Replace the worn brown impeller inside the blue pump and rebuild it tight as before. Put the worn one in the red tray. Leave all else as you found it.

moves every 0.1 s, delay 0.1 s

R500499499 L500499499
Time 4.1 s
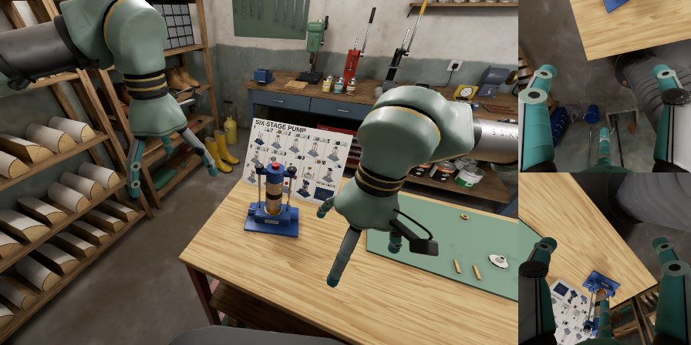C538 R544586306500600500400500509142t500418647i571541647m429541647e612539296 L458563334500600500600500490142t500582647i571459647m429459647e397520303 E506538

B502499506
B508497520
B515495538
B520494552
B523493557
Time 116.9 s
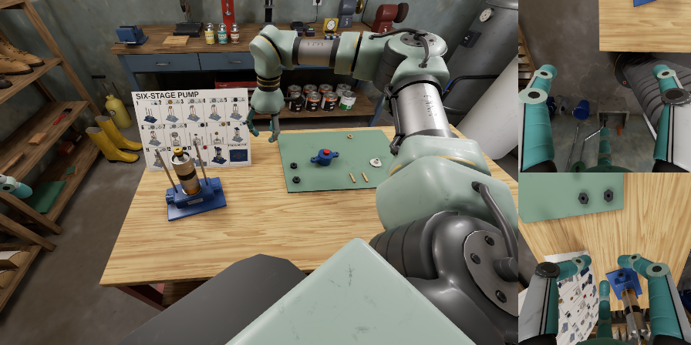C548 R505599382500600500441500419045t500469646i526515647m473515647e568537350 L399560283500600500582500557142t500582647i571459647m429459647e373516219 E465548

R426465472500532500500
R426465472500532501500
R427465472500531501500
R429466472500529501500
R432468473500526500500
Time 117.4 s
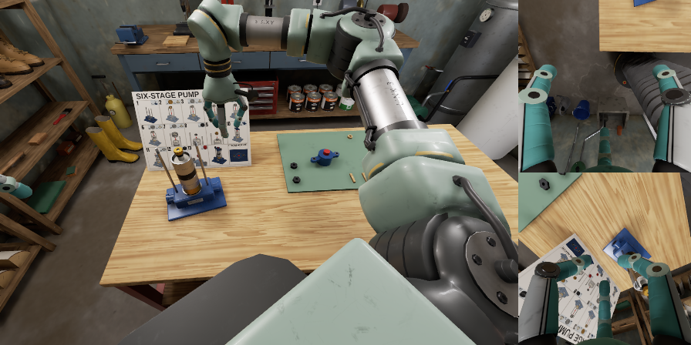C548 R476586371500600500412500452045t500469646i526515647m473515647e544530352 L399560283500600500582500557142t500582647i571459647m429459647e373516219 E465548

R440474476500522500500
R448481479500518500500
R458492483500514501500
R466502486500511501500
R475516490500510501500
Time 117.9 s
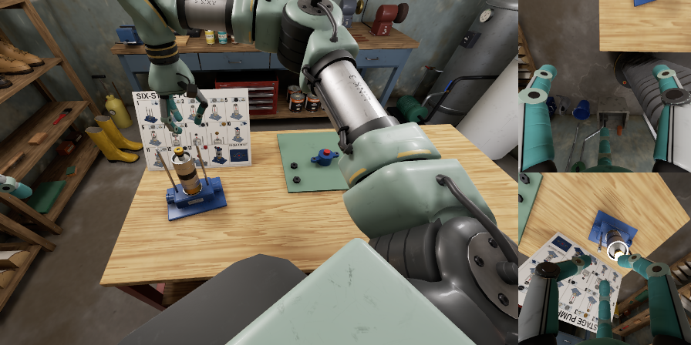C548 R453577363500600500402500479045t500469646i526515647m473515647e522525347 L399560283500600500582500557142t500582647i571459647m429459647e373516219 E465548

R483526493500509500500
R490531495500508500500
R496530497500507500500
R499521498
R501511499
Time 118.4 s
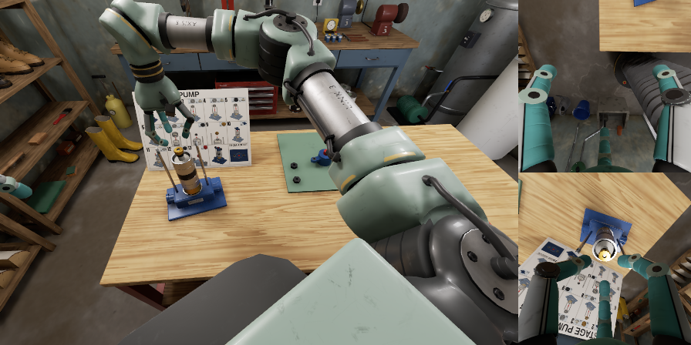C548 R445586360500600500400500492045t500469646i526515647m473515647e515531347 L399560283500600500582500557142t500582647i571459647m429459647e373516219 E465548

R502504499
hold
hold
hold
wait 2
R502499500
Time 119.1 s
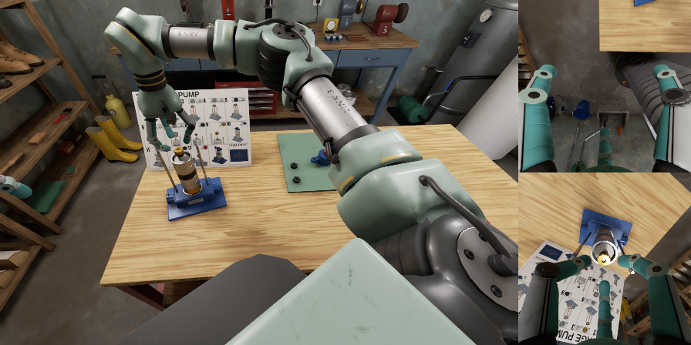C548 R445589360500600500400500494045t500469646i526515647m473515647e515534347 L399560282500600500582500557142t500582647i571459647m429459647e373516219 E465548

R503499500
hold
hold
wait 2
R501506499t500505500i496497500m504498500
R501512499
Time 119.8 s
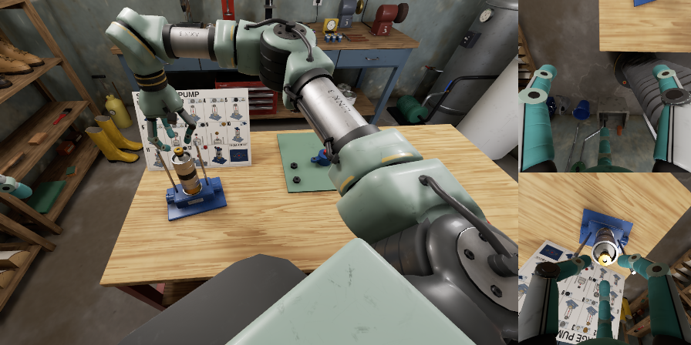C548 R445590360500600500400500494045t500469646i526515647m473515647e515534347 L399560282500600500582500557142t500582647i571459647m429459647e373516219 E465548

R501518499t500505500i495497500m505497500
R501518500t500505500i495498500m505497500
R501514500t500505500i495498500m504497500
Rt500505500i495497500m505497500
Rt500505500i495497500m505497500
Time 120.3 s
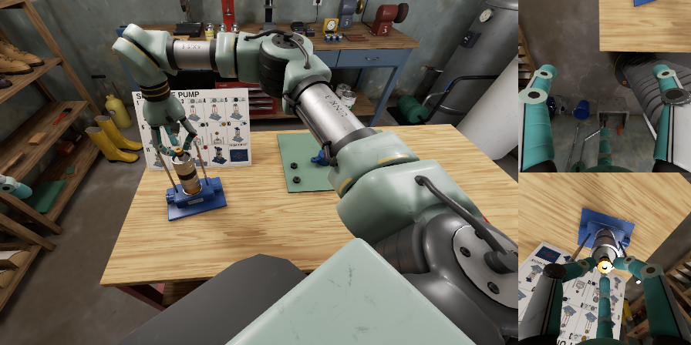C548 R445596360500600500400500494029t500478646i519511647m480511647e515537348 L399560282500600500582500557142t500582647i571459647m429459647e373516219 E465548

Rt500505500i495497500m505498500
Rt500505500i498499500m505497500
Rt500501500i500500499m505497500
Rt500503498i494496497m505497497
R502499499500496500500t500505497i490494495m507496495
R502499499500475500500i491494496
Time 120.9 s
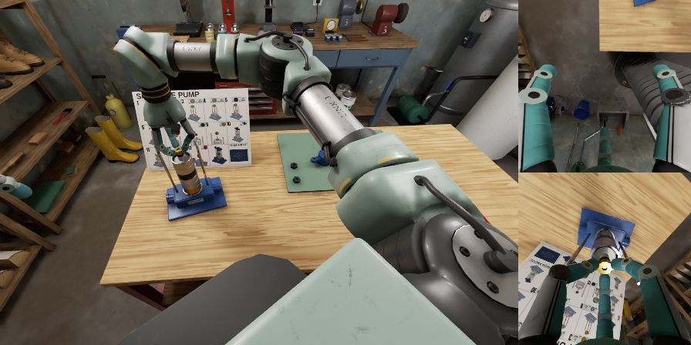C548 R445596360500600500400500494020t500482647i516510647m485509648e515538348 L399560283500600500582500557142t500582647i571459647m429459647e373516219 E465548

R502499499500452500500i492495497m505497497
R502501499500433500500t500503499i495497498m505497498
R502501500500424500500t500502499i495496497
R503501500500420500500t500503499i494495497m508497497
R503501500500419500500t500504498i493494496m509497496
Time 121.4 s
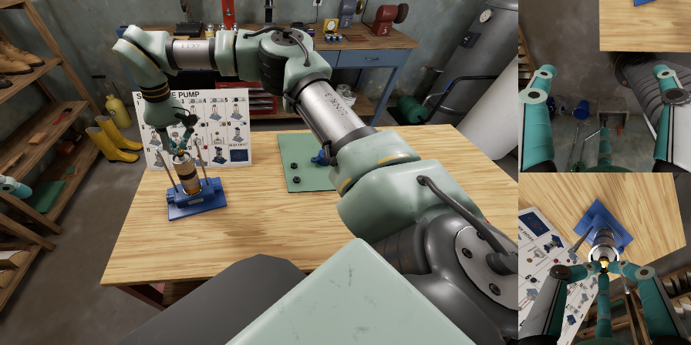C548 R445596360500600500421500439012t500486644i511508645m487506645e515536348 L399560283500600500582500557142t500582647i571459647m429459647e373516219 E465548

R502501500500418500500t500505498i492494495m510496495
R502501500500418500500t500506498i491493495m511496495
R502501500500418500500t500507497i490492494m512495494
R502501500500418500500i489492493m513494493
R502501500500418500500t500508496i488491492
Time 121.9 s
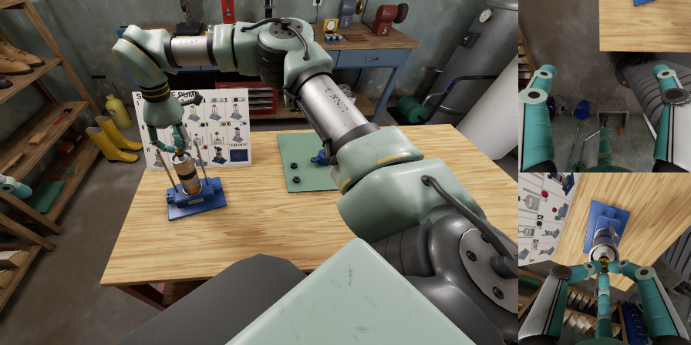C548 R445596360500600500517500401011t500487645i511508645m487506645e514532347 L399560283500600500582500557142t500582647i571459647m429459647e373516219 E465548

R501501500500418500500t500509495i487490491m514493491
R501501500500418500500t500510495i486490491m515492491
R501501500500418500500i485489490m516492490
R501502500500418500500t500511494i484489489m517491489
R501502500500418500500
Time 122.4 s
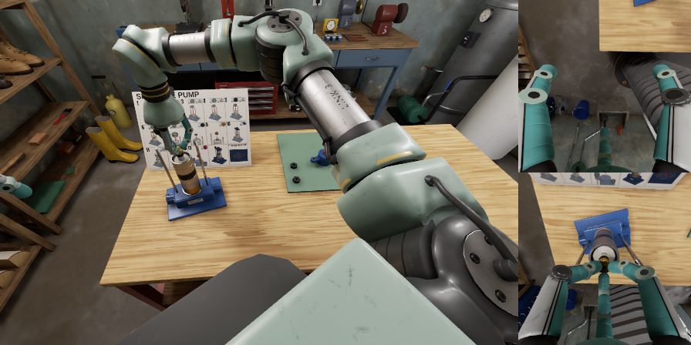C548 R445596360500600500595500470011t500487645i511508645m487506645e514529346 L399560283500600500582500557142t500582647i571459647m429459647e373516219 E465548

R500502500500418500500
R500502499499418500500
R500502499499418500500
R500502499499418500500
R501502498500417500500
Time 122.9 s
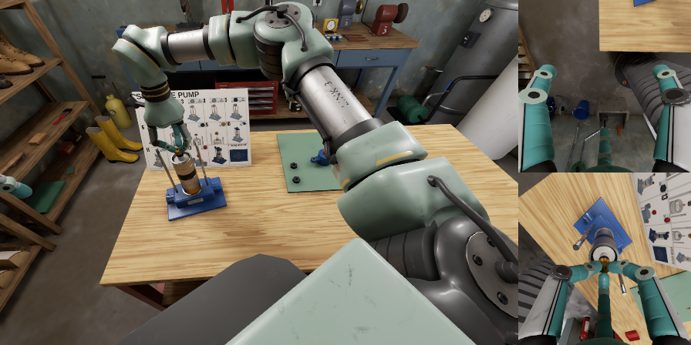C548 R445596360500600500571500571011t500487645i511508645m487506645e513527346 L399560283500600500582500557142t500582647i571459647m429459647e373516219 E465548

R501502498500417500500
R501502498500417500500
R501502498500422500500
R501502498499442500500
hold
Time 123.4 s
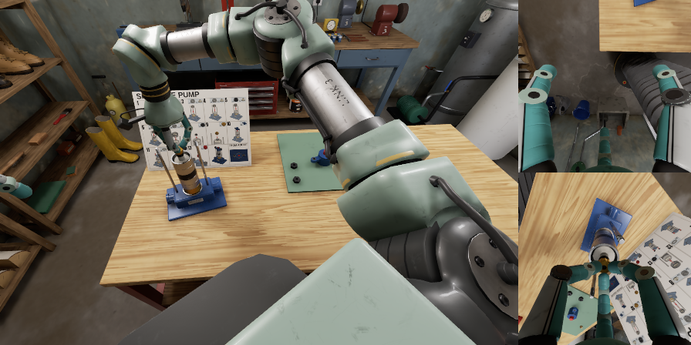C548 R445596360500600501470499595011t500487645i511508645m487506645e514526345 L399560283500600500582500557142t500582647i571459647m429459647e373516219 E465548

hold
hold
hold
hold
R502500498500499500500
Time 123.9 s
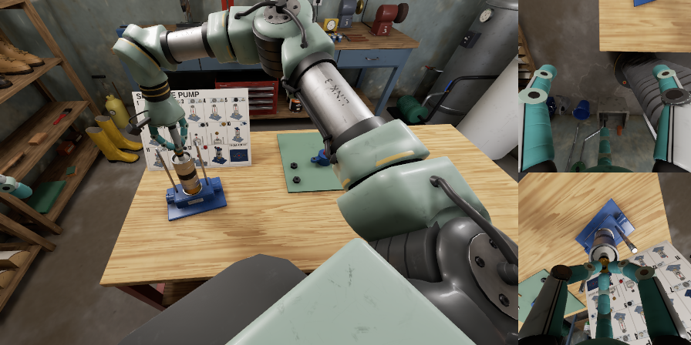C548 R445596360500600500444500583011t500487645i511508645m487506645e514526345 L399560283500600500582500557142t500582647i571459647m429459647e373516219 E465548

R502498498500503500500t500507496i489492493m512495493
R502497498500524500500t500498500i500498499m502501499
R502496498500547500500t500492502i508503501m494505501
R502496498500566500500t500490502i509504501m492505501
R502496498500575500500m492504502
R502498499500579500500t500497501i504502501m496502501
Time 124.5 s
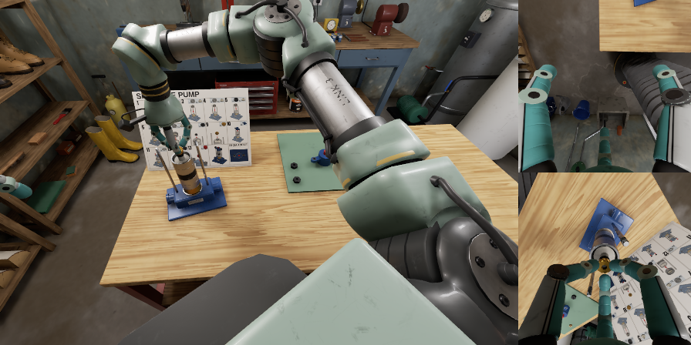C548 R445595360500600500478500598022t500480646i516510646m484510646e514525345 L399560282500600500582500557142t500582647i571459647m429459647e373516219 E465548

R501499500500580500500
R501499500500581500500
R501499500500581500500
R502499499500581500500i499500500
R502499499500580500500
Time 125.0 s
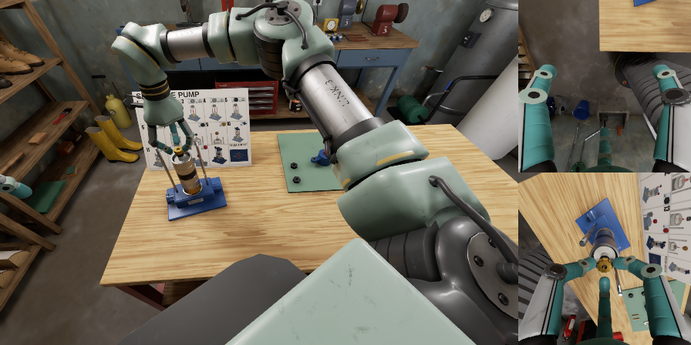C548 R445595360500600500575500566030t500477647i520512647m480511647e514527345 L399560283500600500582500557142t500582647i571459647m429459647e373516219 E465548

R502498498500580500500
R501499499500580500500
R501499499500581500500
R501499499500581500500e498510502
R502499499500581500500
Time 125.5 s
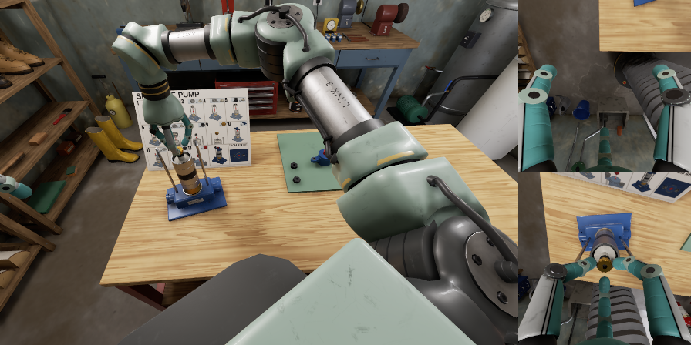C548 R445595360500600499593500464029t500477647i519512647m480511647e514528346 L399560282500600500582500557142t500582647i571459647m429459647e373516219 E465548

R502499499500581499500
R502499499500581500500
R502499499500580500500
R501499499500580500500
R501499499500580500500
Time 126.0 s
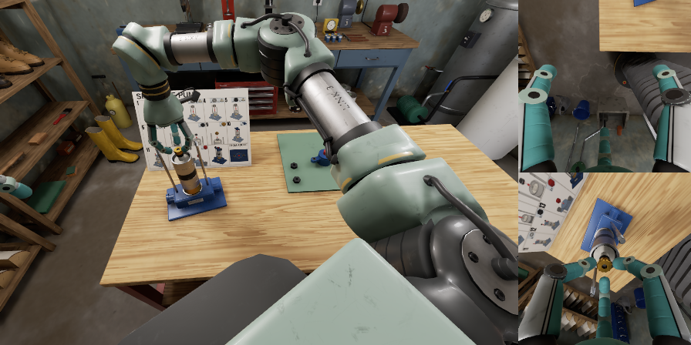C548 R445595360500600500512500401029t500477647i519512647m480511647e515531347 L399560282500600500582500557142t500582647i571459647m429459647e373516219 E465548

R501498499500581500500
R502499499500581500500
R502499499500581500500
R502499499500581500500
R501500499500581500500
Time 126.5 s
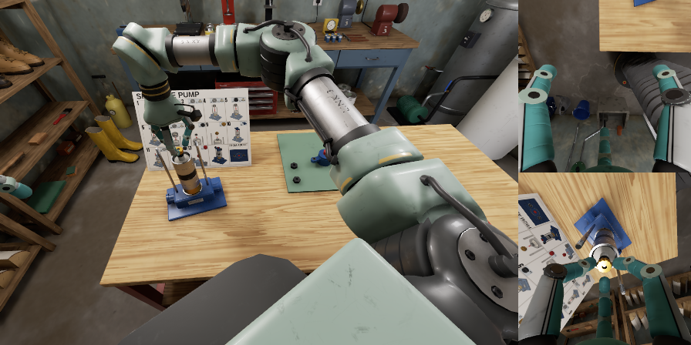C548 R445595360499600500418500443029t500477647i519512647m480511647e515534348 L399560282500600500582500557142t500582647i571459647m429459647e373516219 E465548

R501502499500577500500
R501503499500556500500
R501501500500533500500
hold
hold
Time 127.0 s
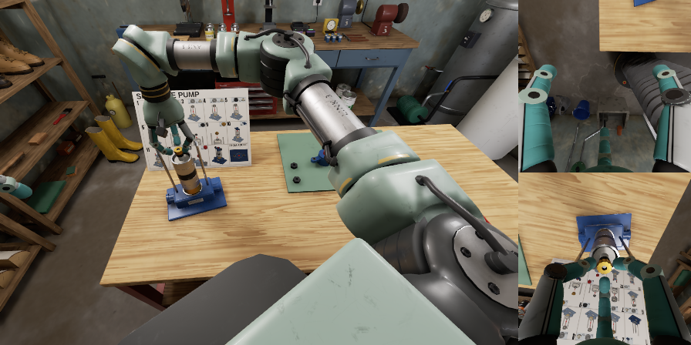C548 R445596360500600500404500529029t500477647i519512647m480511647e515537348 L399560282500600500582500557142t500582647i571459647m429459647e373516219 E465548

R502499499
hold
Rt500505500i497498500m504498500
R502500499t500506500i496497500
R502501498t500506500i496497500m504498500
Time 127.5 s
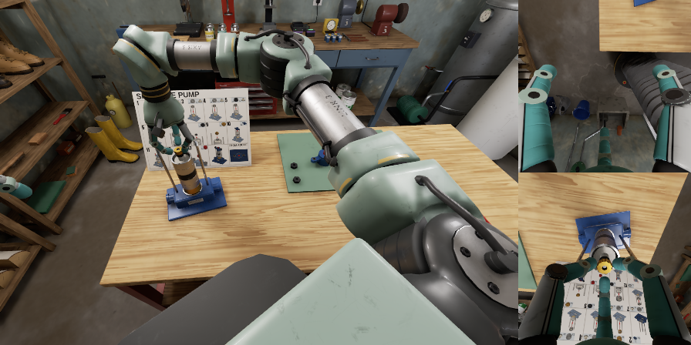C548 R445596360500600500406500533026t500480647i518511647m481511647e515537348 L399560282500600500582500557142t500582647i571459647m429459647e373516219 E465548

Rt500506500i496497500m504497500
R501501499t500500499i495497500m504497500
Rt500504498i496498498m503498498
R501501499500496500500t500507497i493496496m507496496
R501501499500476500500t500508497
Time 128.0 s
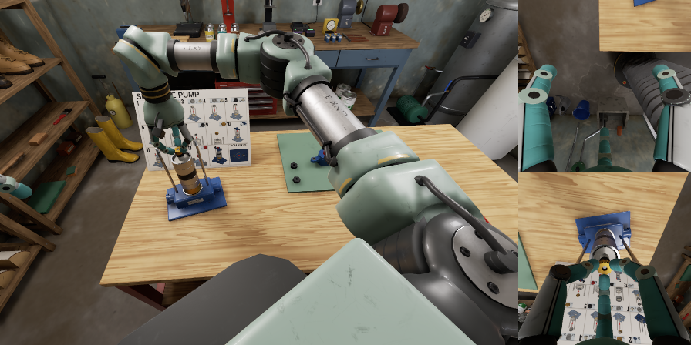C548 R445596360500600500406500533019t500483647i515508647m484509647e515538348 L399560283500600500582500557142t500582647i571459647m429459647e373516219 E465548

R502500499500452500500
R501501500500433500500
R501502499500423500500
R501502499500420500500t500503499i495496497m507498497
R501502499500418500500i493495497m508497497
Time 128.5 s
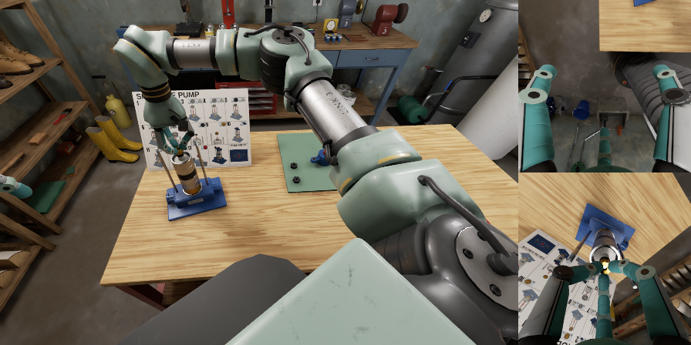C548 R445596360499600500406500465012t500488645i512508645m486506645e515535348 L399560283500600500582500557142t500582647i571459647m429459647e373516219 E465548

R501502499500418500500t500505498i492495496m509496496
R501502499500418500500i491494495m510496495
R501502499500418500500t500506497i490494494m511495494
R501502499500418500500t500507497i489493494m512495494
R501502499500418500500t500508496i488493493m513494493
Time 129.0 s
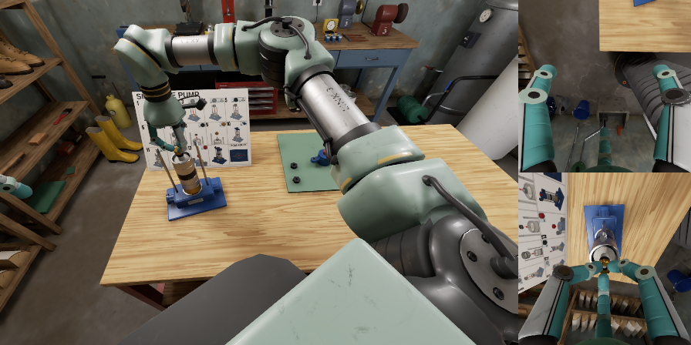C548 R445596360499600500488500401011t500488645i512507645m486506645e515532347 L399560283500600500582500557142t500582647i571459647m429459647e373516219 E465548

R501502499500418500500t500509495i487492492m514494492
R501502498500418500500t500510495i486492492m515493492
R501502498500417500500i485491491m516492491
R501502498500417500500t500512494i484491490m517492490
R502502498500417499500i483490489m518491489
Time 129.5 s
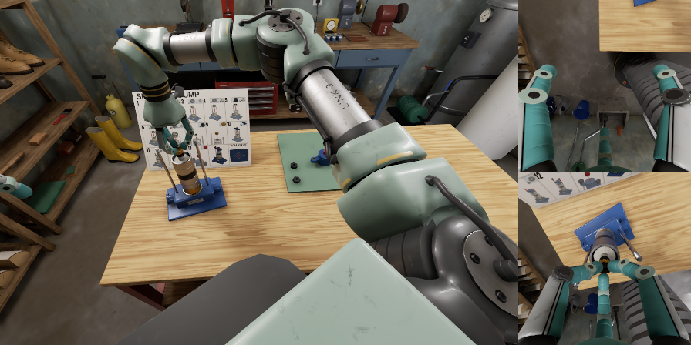C548 R445596360500600500583500444011t500488645i512507645m486506645e514529346 L399560283500600500582500557142t500582647i571459647m429459647e373516219 E465548

R502502498500418499500
R502502498500418499500
R502503498499418500500
R502503499499418500500
R502503499499418500500
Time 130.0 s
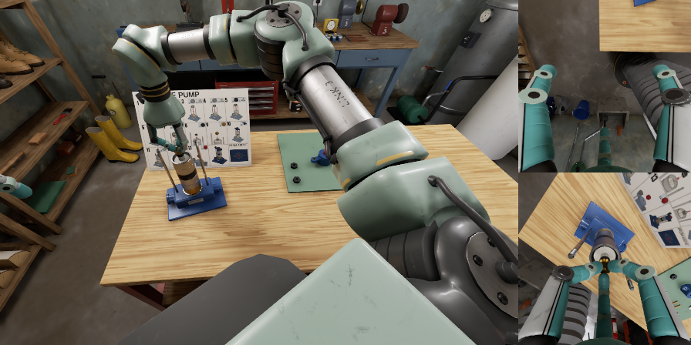C548 R445596360500600500588500548011t500488645i512507645m486507645e514527346 L399560283500600500582500557142t500582647i571459647m429459647e373516219 E465548

R502503499500418500500
R502503499500418500500
R502503499500417499500
R502503499500417499500
R502503499500422499500
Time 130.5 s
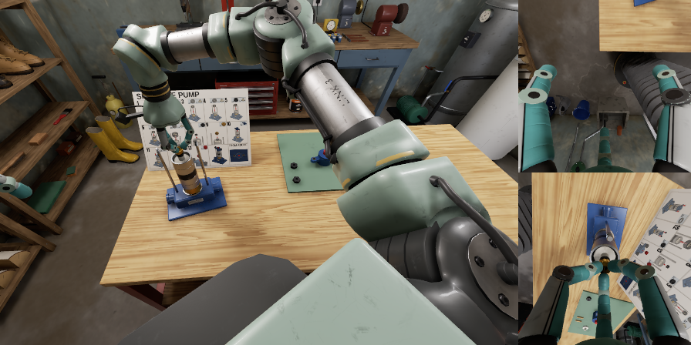C548 R445595360500600500498500600011t500488645i512507645m486506645e514526345 L399560283500600500582500557142t500582647i571459647m429459647e373516219 E465548

R502503499500442500500
hold
hold
R502503499500494500500
hold
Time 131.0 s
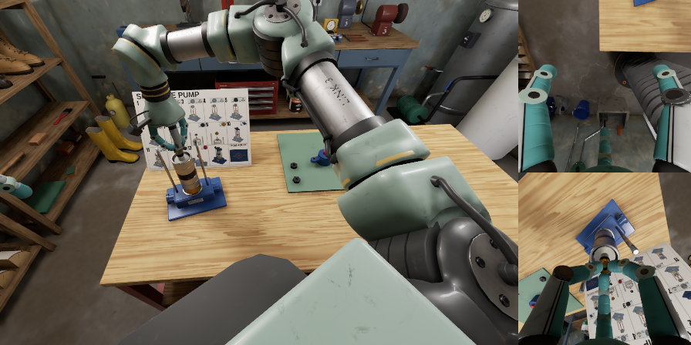C548 R445595360500600500441500581011t500488645i512507645m486506645e514525345 L399560283500600500582500557142t500582647i571459647m429459647e373516219 E465548

hold
hold
R502501499m518491489
R502499499500504500500t500507496i488493493m513494493
R502498499500524500500t500497499i499499498m502500498
R502497499500548500500t500490502i506504501m495504501
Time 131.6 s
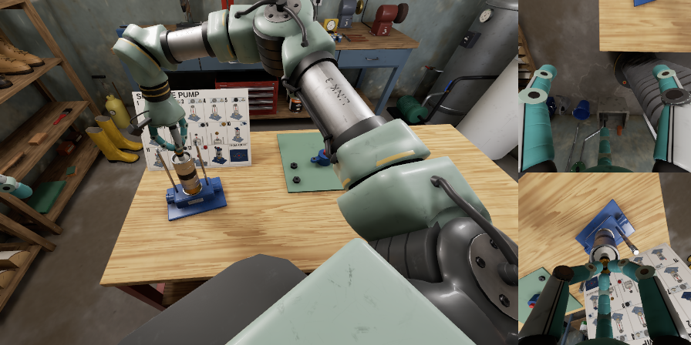C548 R445595360500600500442500581011t500488645i512507645m487507645e514525345 L399560283500600500582500557142t500582647i571459647m429459647e373516219 E465548

R502497499500566500500t500489502i507505501m493505501
R502497499500576500500t500491502i507505502m493504502
R501498499500579500500t500497501i504502501m497502501
R501498499500581500500
R501499499500581500500
